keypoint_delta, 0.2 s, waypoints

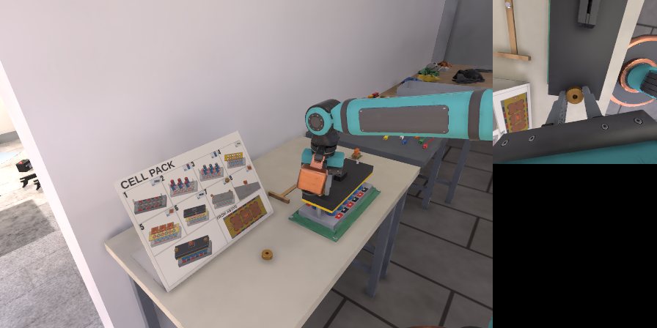R 197 475 723, 1 100 0, 93 -1 -37, 29. Base. Camera 605, -2 46 89, 100 5 0

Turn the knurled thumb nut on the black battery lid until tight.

R500501501535500497466500500 B500500500
